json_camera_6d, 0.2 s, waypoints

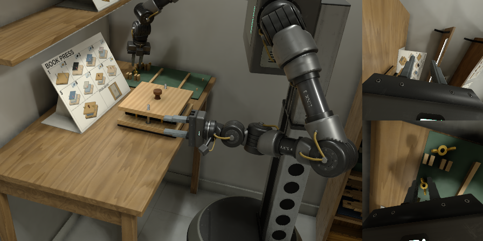R -229 -292 2008, -19 72 67, 96 1 27, 24. L -43 14 1249, -97 -13 19, 1 -85 -52, 40. Base. Camera 854, 6 -86 -51
{"right": {"position": [-0.229, -0.292, 2.008], "rotation": [-0.185, -0.695, 0.695, 0.963, 0.012, 0.268], "gripper": 0.024}, "left": {"position": [-0.043, 0.014, 1.249], "rotation": [-0.229, 0.507, -0.831, 0.007, -0.853, -0.522], "gripper": 0.040}, "base": [0.000, 0.000, 0.000]}

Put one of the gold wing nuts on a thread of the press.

{"right": {"position": [-0.235, -0.277, 2.019], "rotation": [-0.199, -0.681, 0.704, 0.968, -0.023, 0.251], "gripper": 0.024}, "left": {"position": [-0.043, 0.014, 1.249], "rotation": [-0.230, 0.507, -0.831, 0.006, -0.853, -0.522], "gripper": 0.040}, "base": [0.000, 0.000, 0.000]}
